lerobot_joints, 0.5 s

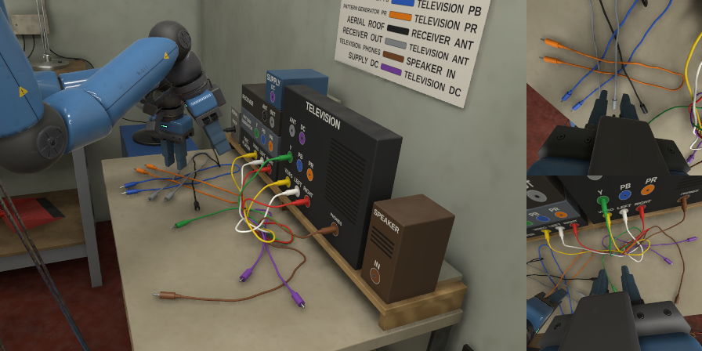R joints -42 13 98 -17 -92 40, 488 71 979, 42 0 -91, -1 -100 0, 27. L joints 6 -3 99 -4 -91 35, 435 268 863, 8 8 -99, 66 -75 0, 26. Torso joints 785. Base. Camera 235 -730 1308, 36 83 -43, 92 -38 5
{"right_j1.pos": -42.5, "right_j2.pos": 12.7, "right_j3.pos": 98.1, "right_j4.pos": -16.7, "right_j5.pos": -91.8, "right_j6.pos": 39.7, "right_grip.pos": 28, "left_j1.pos": 6.0, "left_j2.pos": -2.9, "left_j3.pos": 99.5, "left_j4.pos": -3.8, "left_j5.pos": -91.3, "left_j6.pos": 35.1, "left_grip.pos": 27, "t1.pos": 785.4, "forward.pos": 0.0, "left.pos": 0.0, "turn_left.pos": 0.0}

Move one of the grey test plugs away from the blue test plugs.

{"right_j1.pos": -42.4, "right_j2.pos": 12.6, "right_j3.pos": 98.1, "right_j4.pos": -16.6, "right_j5.pos": -91.8, "right_j6.pos": 39.7, "right_grip.pos": 28, "left_j1.pos": 2.5, "left_j2.pos": -4.6, "left_j3.pos": 99.7, "left_j4.pos": -0.2, "left_j5.pos": -95.2, "left_j6.pos": 46.8, "left_grip.pos": 27, "t1.pos": 785.4, "forward.pos": 0.2, "left.pos": 0.1, "turn_left.pos": 0.0}
